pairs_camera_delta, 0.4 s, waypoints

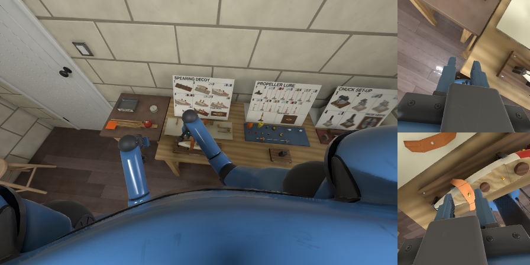R -42 35 831, 0 49 87, 90 38 -21, 37. L -313 65 772, -10 9 99, 97 -22 12, 28. Camera 864, 0 -49 -87

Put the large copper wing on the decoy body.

R: position x=-5 y=-39 z=+43 rotation rx=-0.1 ry=+18.7 rz=+33.4 | L: position x=+0 y=+0 z=+0 rotation rx=+0.0 ry=+0.1 rz=+0.4
